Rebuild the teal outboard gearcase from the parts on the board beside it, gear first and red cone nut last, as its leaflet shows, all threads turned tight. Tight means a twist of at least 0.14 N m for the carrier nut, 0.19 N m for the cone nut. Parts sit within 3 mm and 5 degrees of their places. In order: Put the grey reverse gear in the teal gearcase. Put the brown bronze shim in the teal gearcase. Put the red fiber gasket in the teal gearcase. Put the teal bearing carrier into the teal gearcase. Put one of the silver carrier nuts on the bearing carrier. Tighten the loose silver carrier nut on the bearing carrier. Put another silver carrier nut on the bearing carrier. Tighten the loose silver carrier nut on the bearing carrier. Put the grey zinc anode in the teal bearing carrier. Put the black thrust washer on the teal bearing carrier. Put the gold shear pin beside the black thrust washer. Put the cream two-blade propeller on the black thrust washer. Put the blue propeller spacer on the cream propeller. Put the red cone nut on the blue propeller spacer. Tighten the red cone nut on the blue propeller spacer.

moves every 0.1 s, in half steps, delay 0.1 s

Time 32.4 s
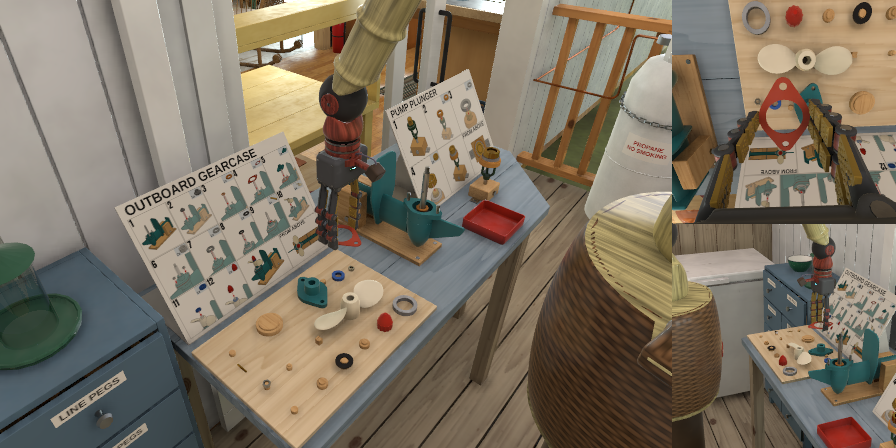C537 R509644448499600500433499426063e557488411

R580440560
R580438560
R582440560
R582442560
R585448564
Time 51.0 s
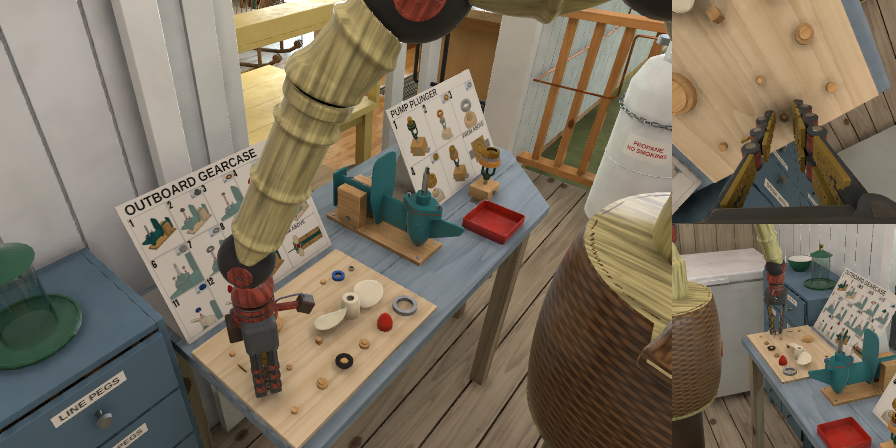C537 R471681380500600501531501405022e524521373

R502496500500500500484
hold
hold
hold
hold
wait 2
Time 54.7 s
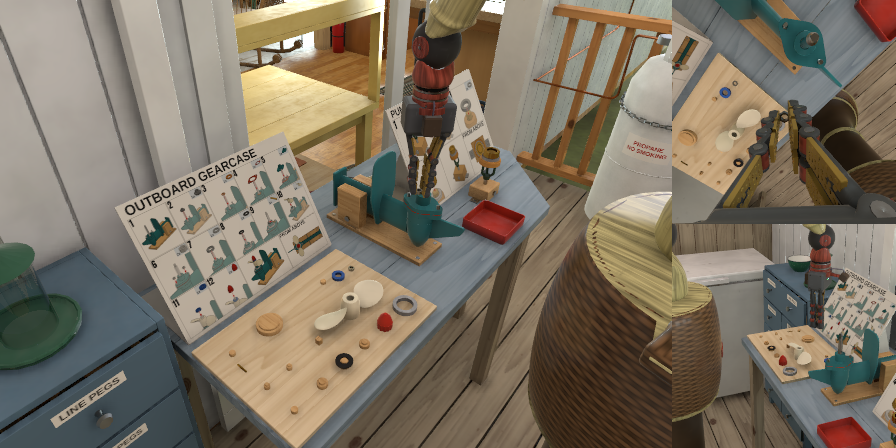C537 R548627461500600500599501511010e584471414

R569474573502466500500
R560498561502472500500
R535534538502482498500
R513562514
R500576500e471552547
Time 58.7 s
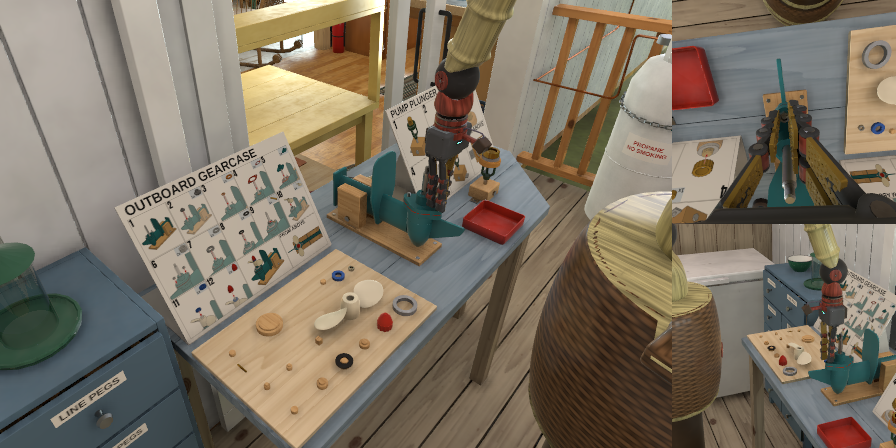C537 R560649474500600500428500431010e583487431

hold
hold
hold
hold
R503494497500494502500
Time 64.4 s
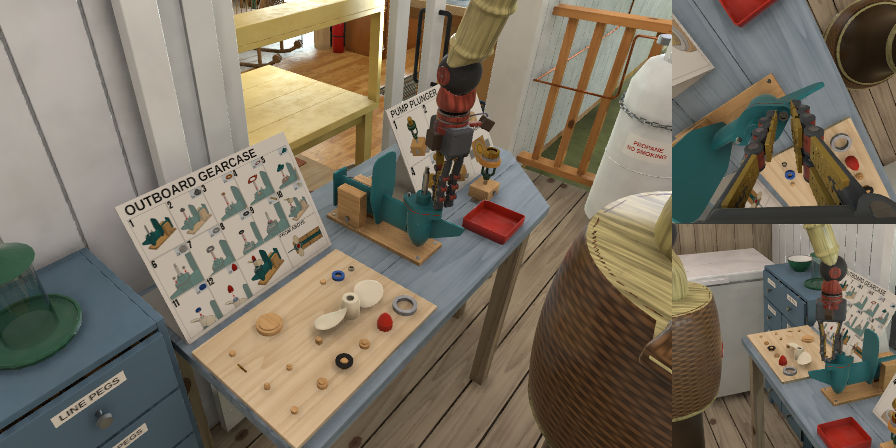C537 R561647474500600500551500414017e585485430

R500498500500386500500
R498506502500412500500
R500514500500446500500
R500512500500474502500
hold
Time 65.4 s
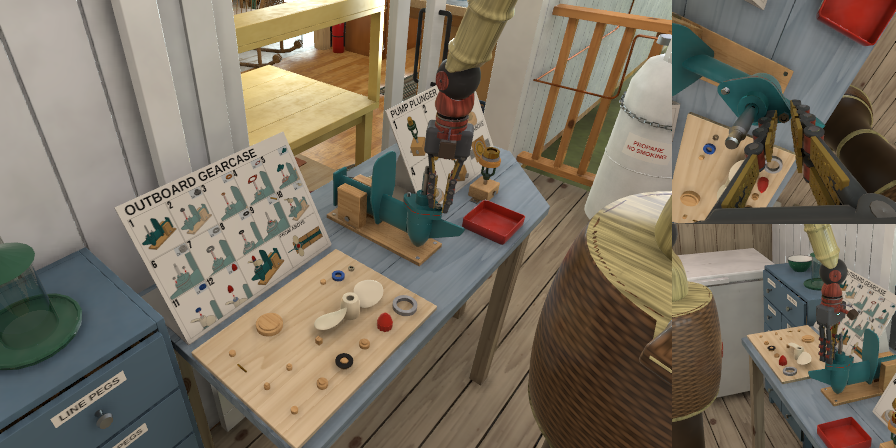C537 R560649474500600500597500474017e584487431

R502496500500502500500
R503498497500504500500
hold
R503498497500510500500
R503498497500548500500
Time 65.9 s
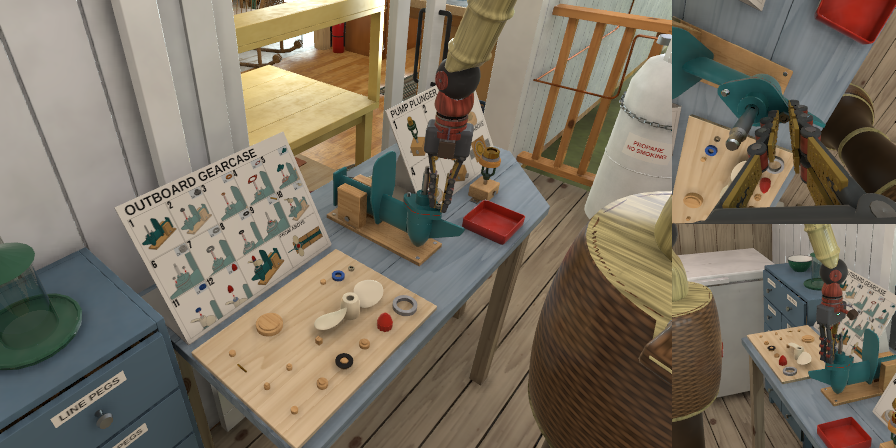C537 R560649474500600500596500472012e584487431

R503498497500590500500
R502498498500612500500
R502498498500616500500
R502498500500616500500
R502498500498618500500
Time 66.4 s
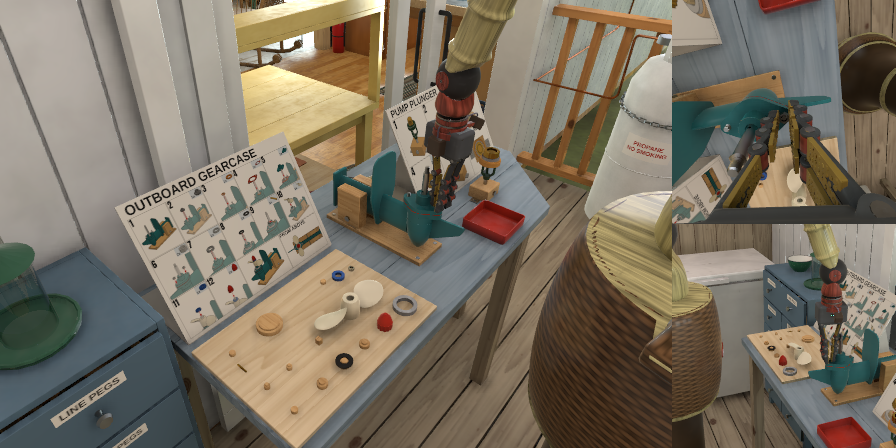C537 R560649474500600501543501410011e584487431

R502498500498618500500
R502498500500618500500
R502498500500616500500
R502498500500610500500
R502498502500570500500
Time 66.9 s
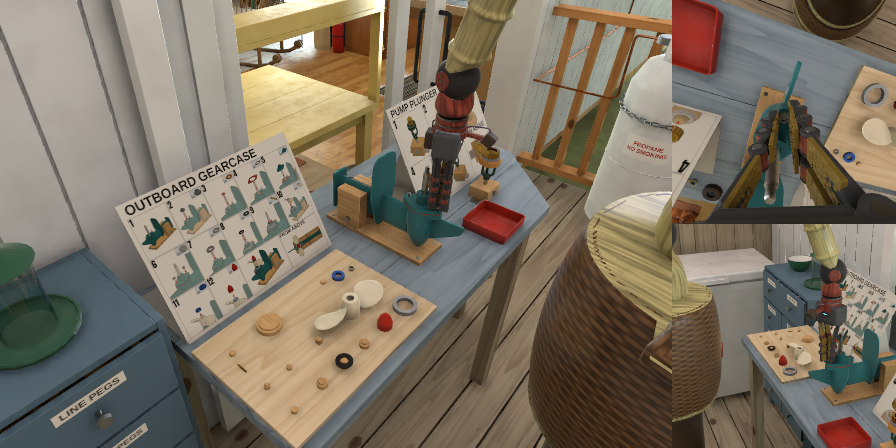C537 R560649474500600500444500417011e584487431

R502498502500528500500
hold
hold
R502498502500500500510
R502498502500500500506
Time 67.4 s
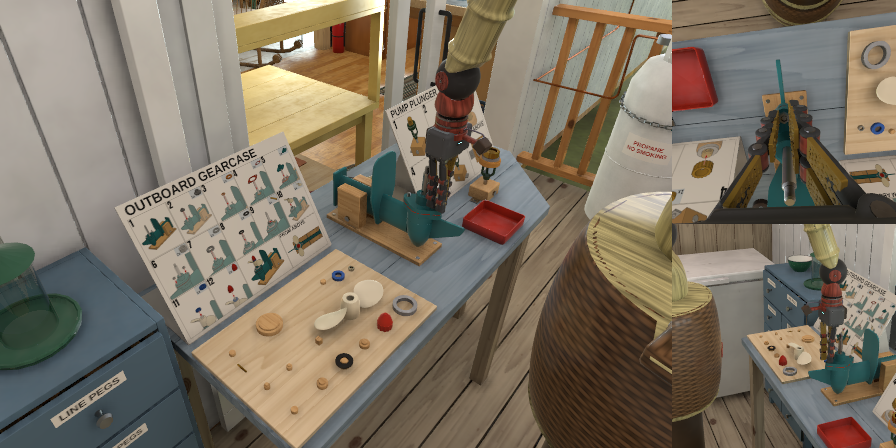C537 R560649474500600500427500431011e584487431

hold
hold
hold
hold
R503494497500494500500
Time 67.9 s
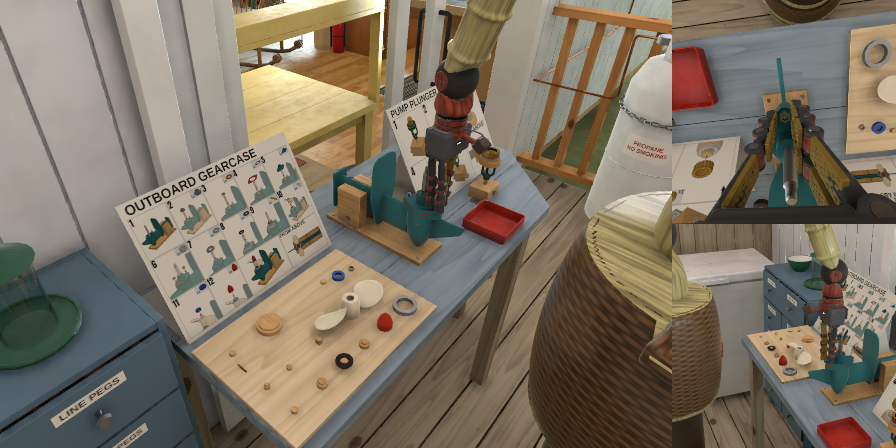C537 R560650474500600500427500431017e584487431

R503486497500468500500
R503480497500438502500
R503484497500410502500
R503492497500394500500
R503496497500384500500
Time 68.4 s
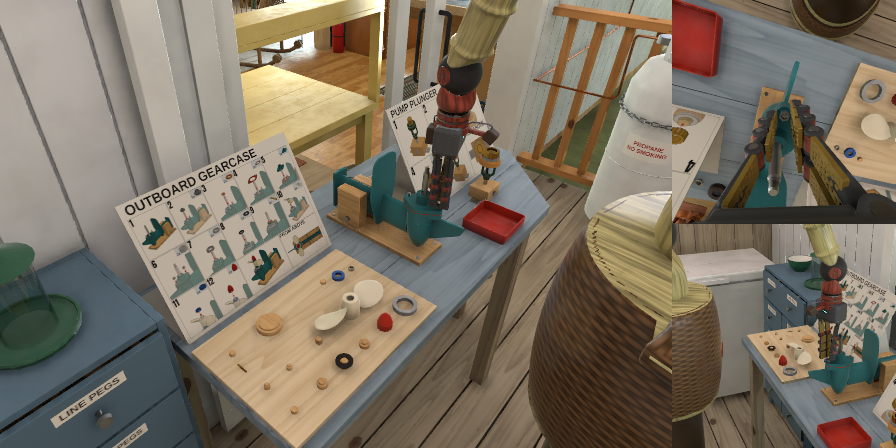C537 R561647474500600500478500403017e585485430

R502496500500382500500
R502496500500382500500
R502498500500382500500
R500498500500382502500
R500498500500388502500
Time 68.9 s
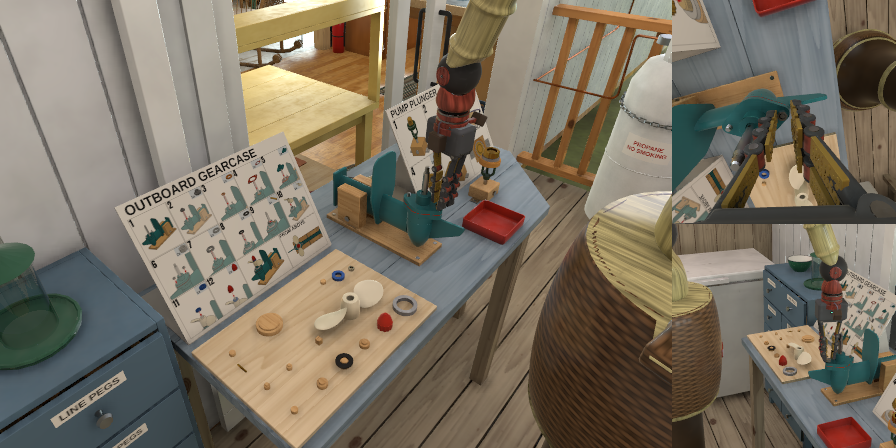C537 R561647474500600500574500432017e585485430

R500506500500416502500
R500512500500446500500
R502510500500474500500
R502502500
hold
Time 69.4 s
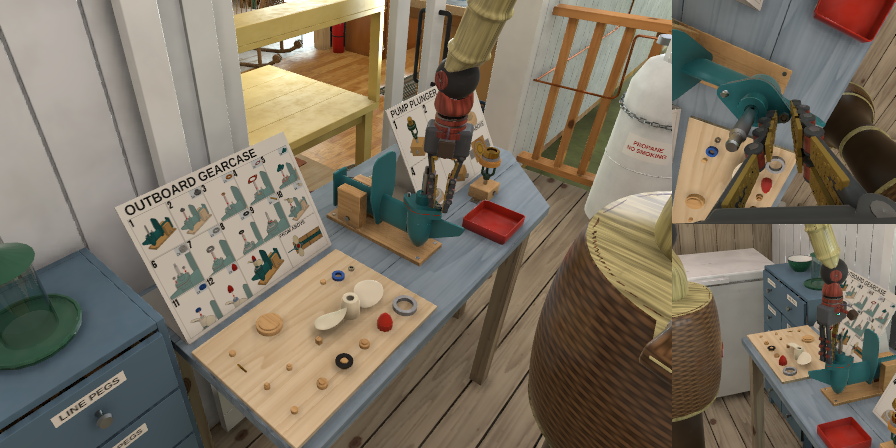C537 R560650474500600500596500471017e584487431

hold
hold
hold
R502496500500502500482
hold
R502498500500502500500
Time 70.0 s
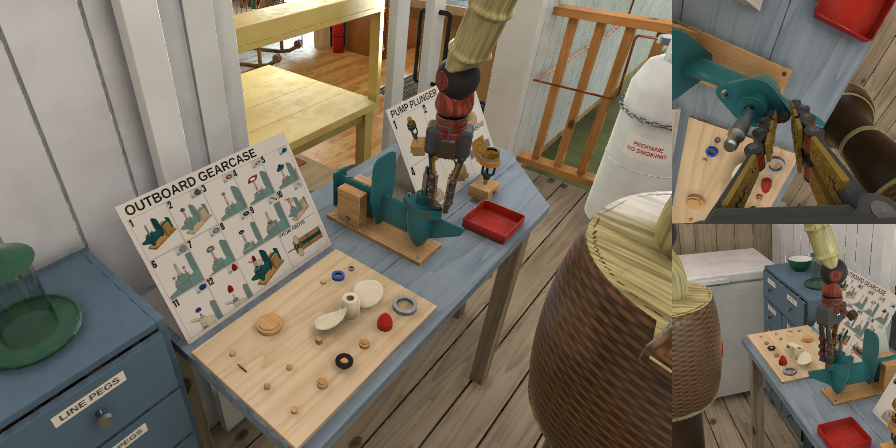C537 R560649474500600500595500470018e584487431

R502498498500502500500
hold
R502496500500510500500
R504496499500548500500
R504496499500588500500
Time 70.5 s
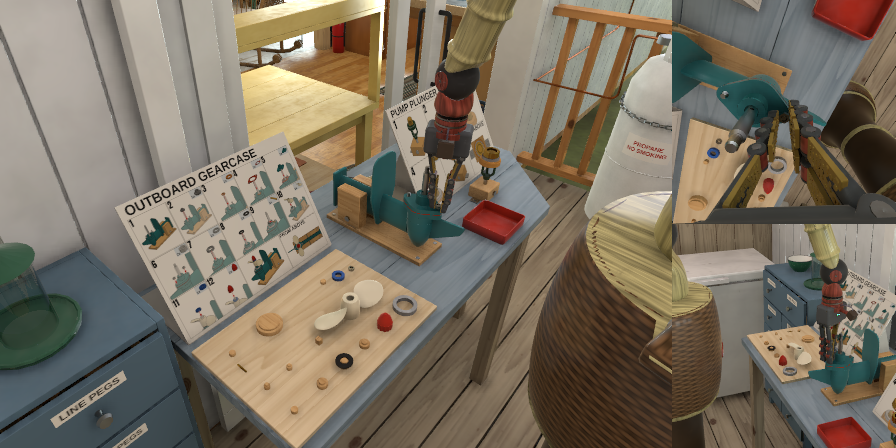C537 R560650474500600500593500464012e584487431

R504496499500610500500
R502496500500616500500
R502496500500616500500
R502496500500614500500
R502496500500614500500
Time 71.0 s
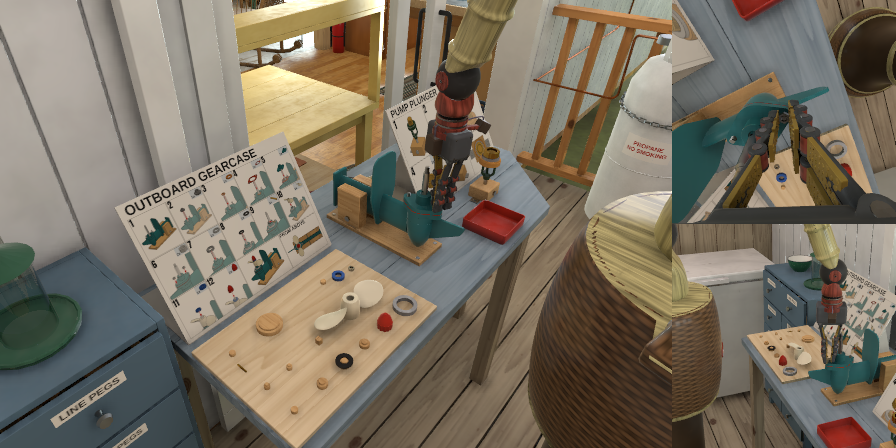C537 R560650474500600500522500402012e584487431

R502496500500616500500
R502496500500616500500
R502496500500608500500
R502496500500568500500
R502496500500528500500
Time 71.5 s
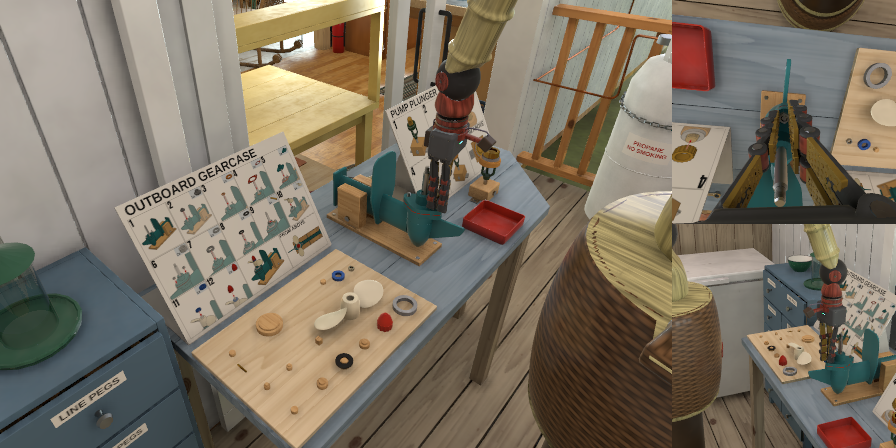C537 R560650474500600500431500427011e584487431

hold
hold
R502496502500500500510
R502496502500500500506
hold
hold
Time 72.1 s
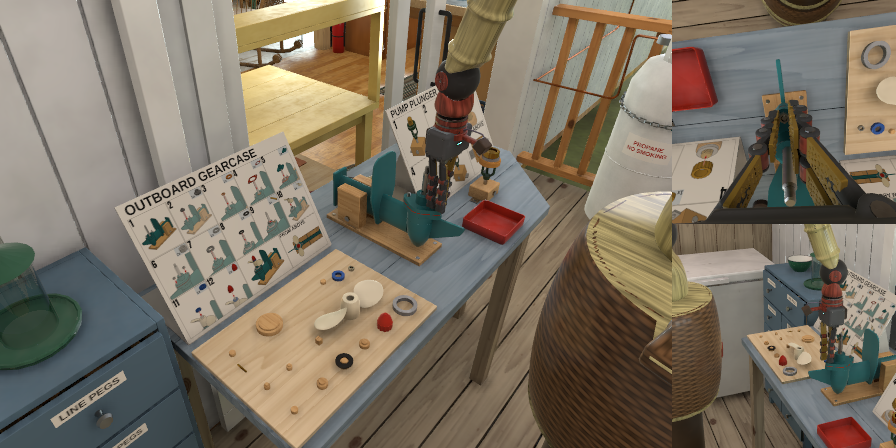C537 R560650474500600500427500431012e584487431

hold
hold
R503496495500494500500
R503488495500470500500
R503482497500440500500
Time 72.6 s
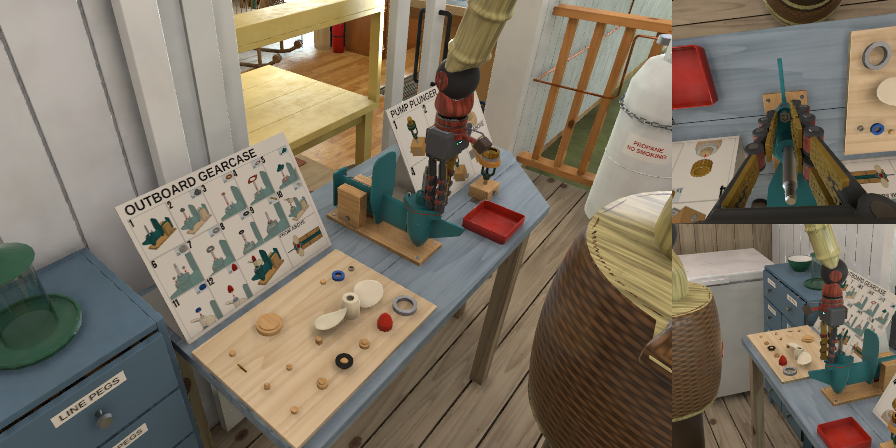C537 R560649474500600500433500425017e584487431

R503484497500410500500
R503490497500392500500
R503496497500384502500
R502498500500382502500
R502498500500382500500
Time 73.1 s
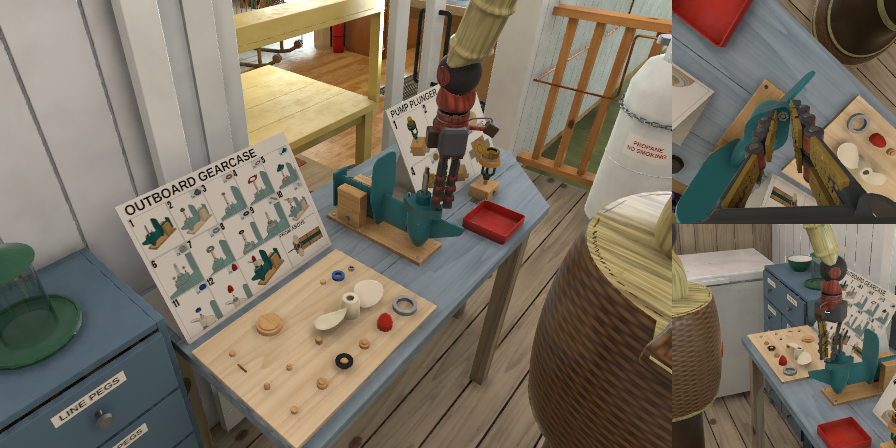C537 R561647473500600500520500402017e585485430

R502496500500382500500
R502496500500382500500
R500498500500388502500
R498506500500414502500
R500514500500446500500
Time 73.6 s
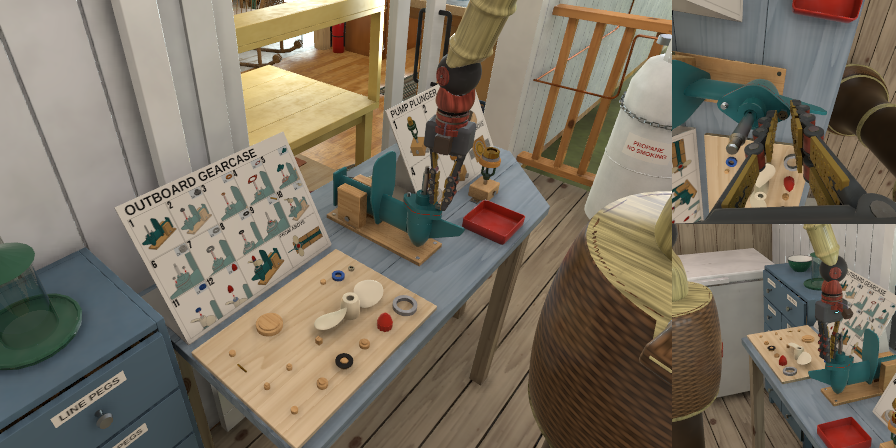C537 R560648474500600500592500460017e584486430

R502512500500474500500
R502502500
hold
hold
hold
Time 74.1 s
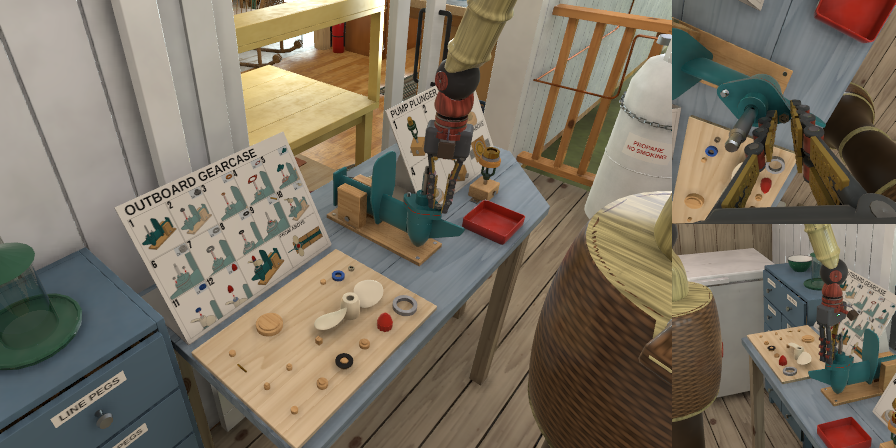C537 R560650474500600500596500471017e584487431

hold
R502498498
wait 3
R502498500500502500483
hold
R502496500500502500500
hold
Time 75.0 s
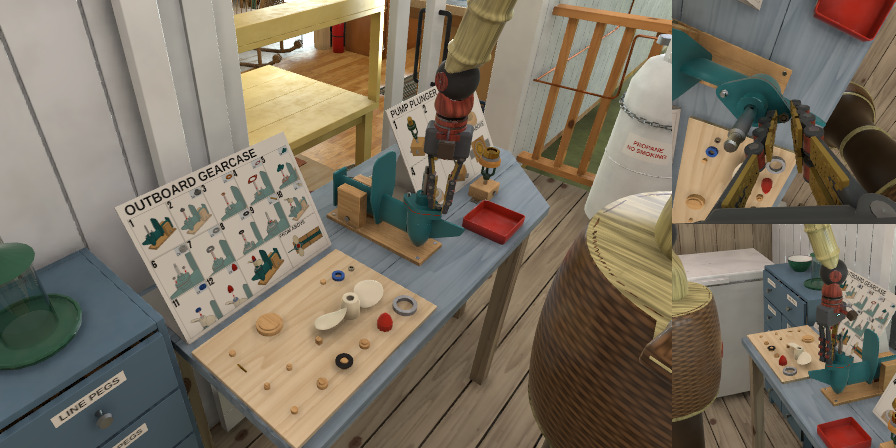C537 R560650474500600500595500470014e584487431

R503496497500502500500
R503496497500510500500
R503496497500548500500
R503496497500588500500
R503496497500610500500
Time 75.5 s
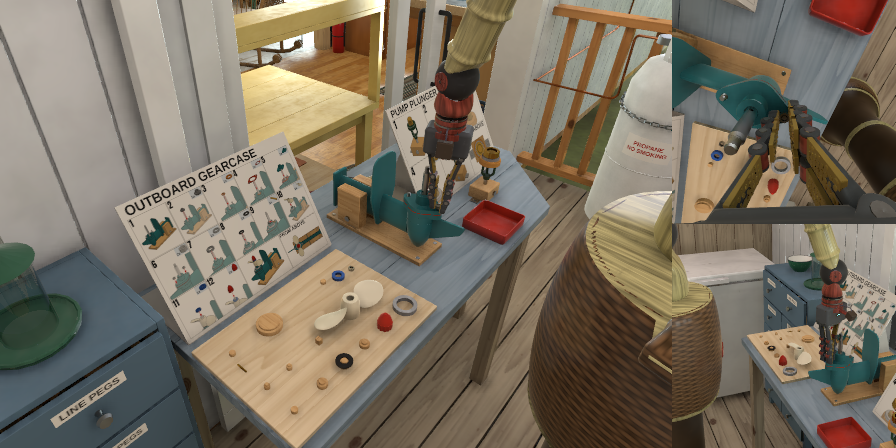C537 R560650474500600500586500450011e584487431

R503496497500616500500
R503496497500616498500
R503496497500616498500
R503496497500616500500
R503496497500616500500
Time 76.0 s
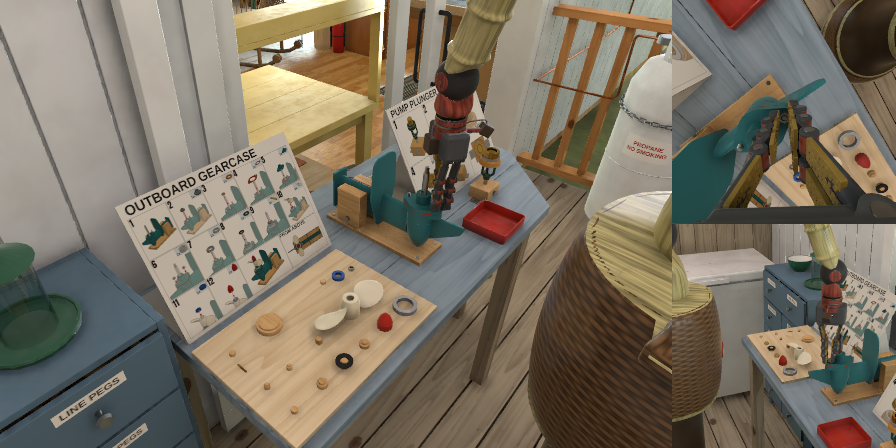C537 R560650474500600501502501400010e584487431

R503496497498616500500
R503496497498608500500
R503496497500570500500
R502496498500528500500
hold
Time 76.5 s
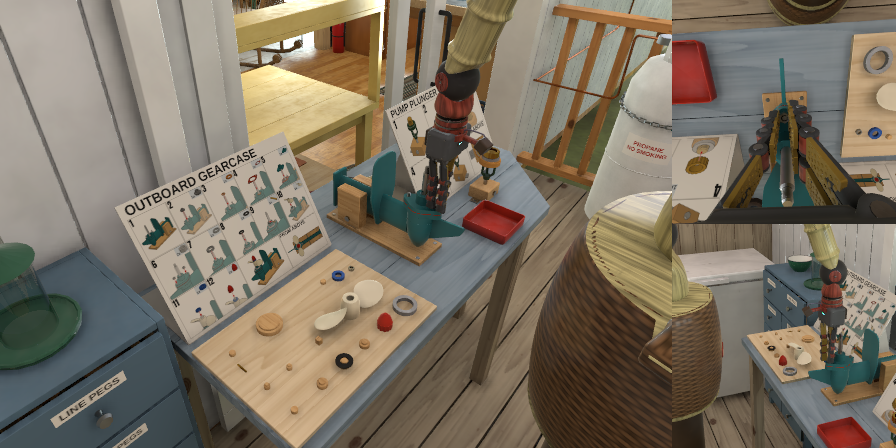C537 R560650474500600501428501430010e584487431

hold
R502496498498500500510
R502496498498500500507
hold
hold
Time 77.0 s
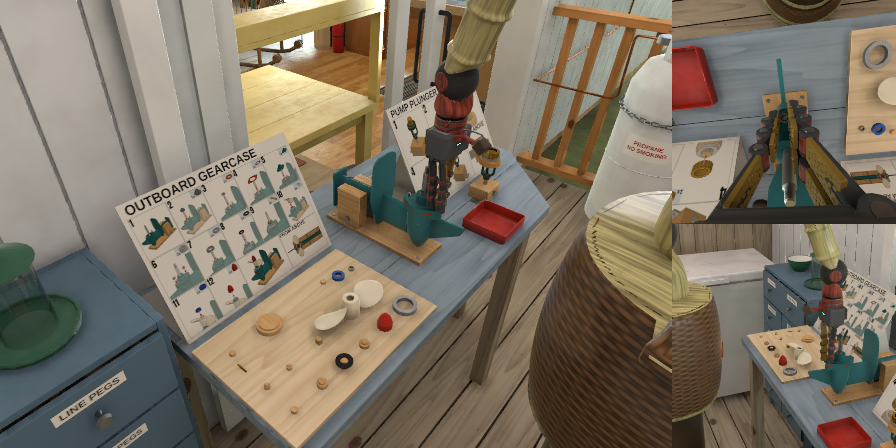C537 R560650474500600500428500431012e584487431

hold
hold
R502496500500496500500
R504488499500470500500
R503480497500440502500
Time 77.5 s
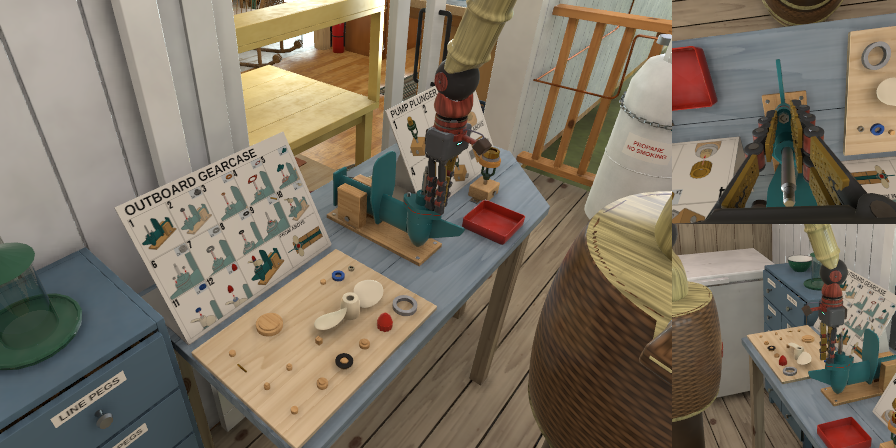C537 R560650474500600500430500429017e584487431

R503482497500410502500
R505490497500392500500
R503498497500384500500
R502498500500382500500
R502498500500380502500
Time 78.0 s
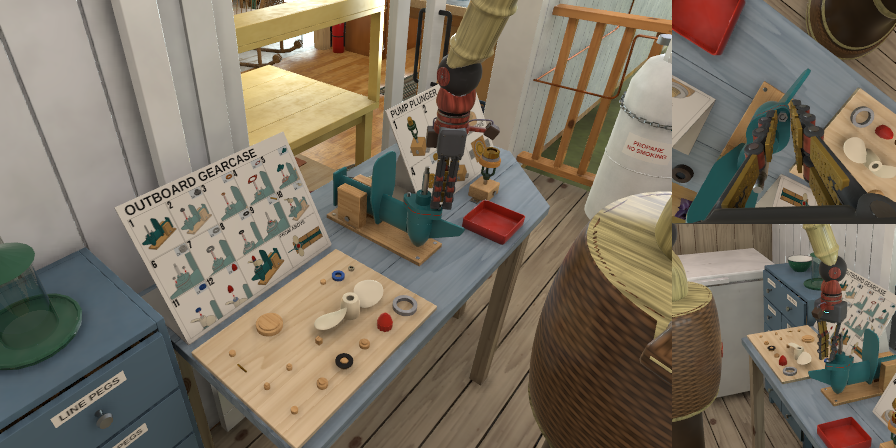C537 R561648473500600500509500400017e584486430

R502496500500380502500
R502496500500382500500
R500498500500386500500
R500508500500414500500
R500514500500446502500
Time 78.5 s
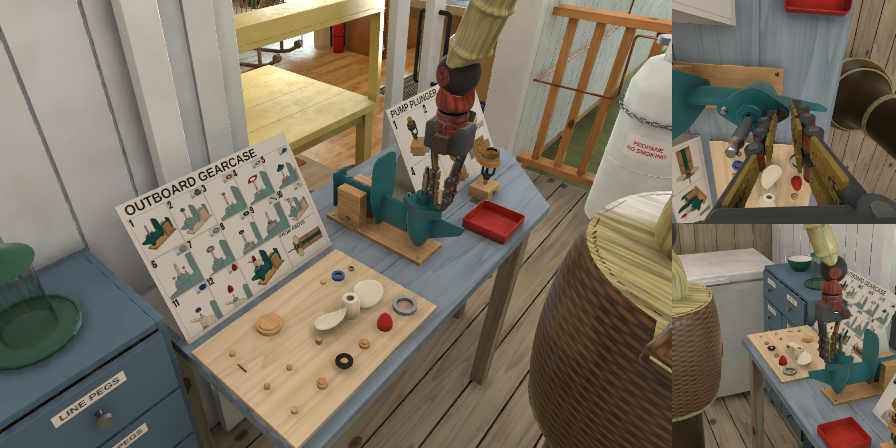C537 R560648474500600500590500457017e584486430

R502510500500474502500
Re490506512
hold
hold
R502498498500502500482
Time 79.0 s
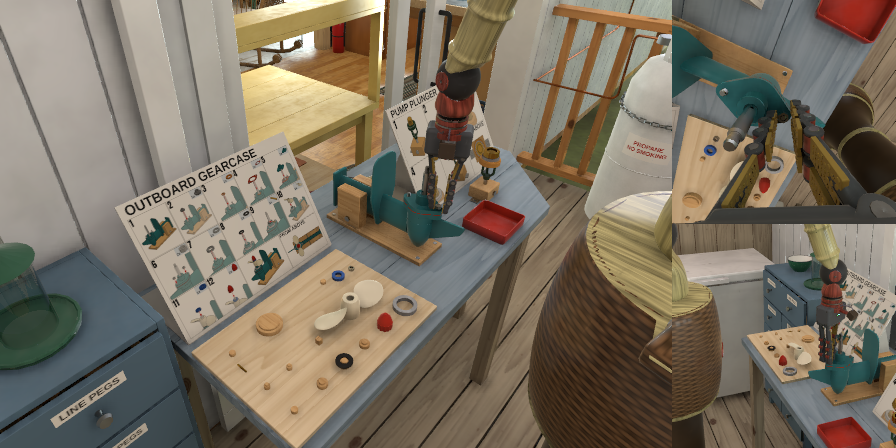C537 R560650474500600500596500473017e584487432

hold
R502498500500504500500
hold
hold
R504496499500510500500
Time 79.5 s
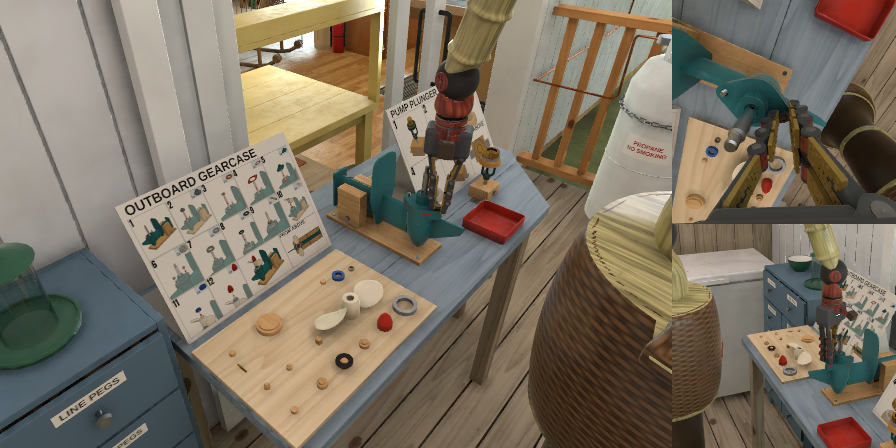C537 R560650474500600500596500470012e584487432

R504496499500548500500
R504496499500590500500
R503496497500612500500
R503496497500616498500
R503496497500616498500
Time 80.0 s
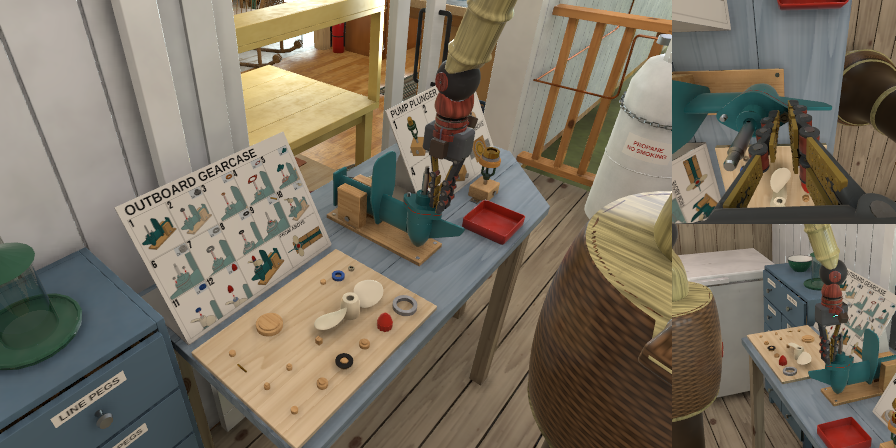C537 R560650474499600500560501420010e584487431

R503496497500616500500
R503496497500616500500
R503496497498616500500
R503496497498616500500
R503496497500610500500
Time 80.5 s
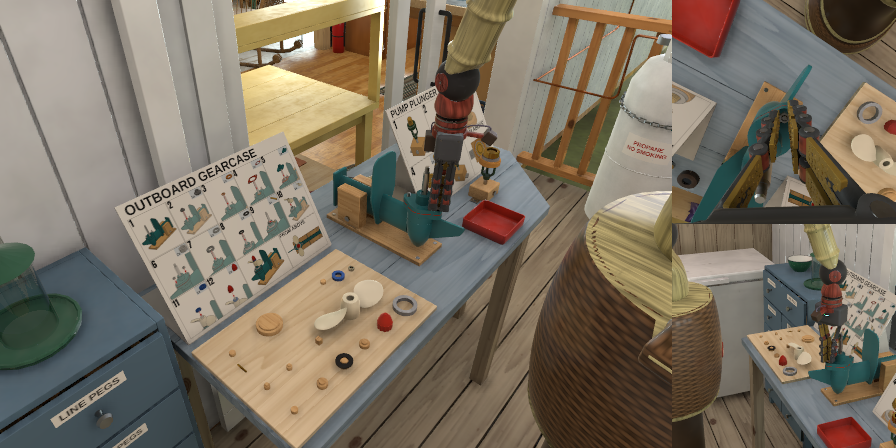C537 R560650474500600500462500407010e584487431

R503496497500572500500
hold
hold
R502496498498500500500
hold
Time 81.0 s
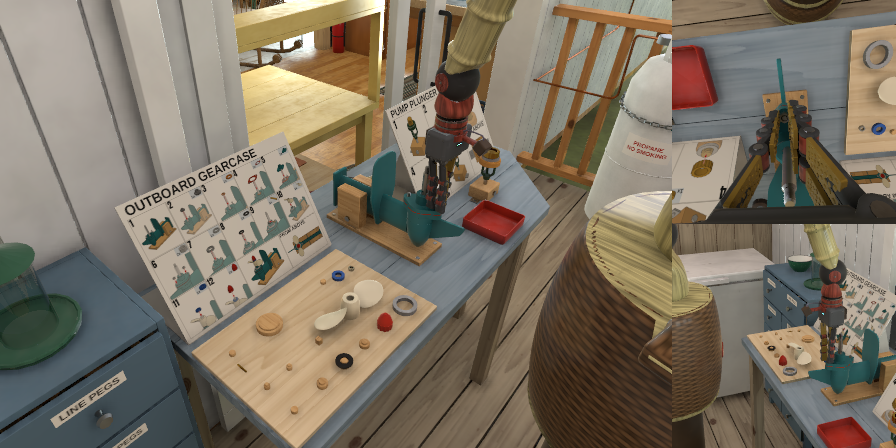C537 R560650474500600501428500431010e584487431

hold
R502496498500500500510
R502496498500500500507
hold
hold
